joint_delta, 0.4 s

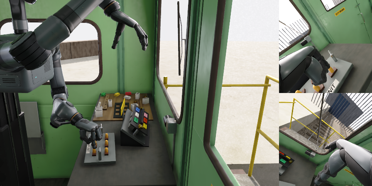R joints 80 65 -35 95 -108 100 -139, 559 -150 520, 0 0 -100, 100 0 0, 96, tips 17 -13 122, 29 106 123, 6 107 125, -18 107 121. L joints 3 11 -70 100 -44 -59 71, 394 -131 58, 31 -16 -94, -90 25 -35, 0, tips 24 -43 81, 23 -47 124, 6 -44 75, -13 -40 67. Torso joints 776. Base. Camera 655 -1095 639, -5 95 -31, 100 6 1

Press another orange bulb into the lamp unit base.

R500499499494499498496500 L500500500476500509509500t500499499i500499501m500501501r500500500 T499 B500500500
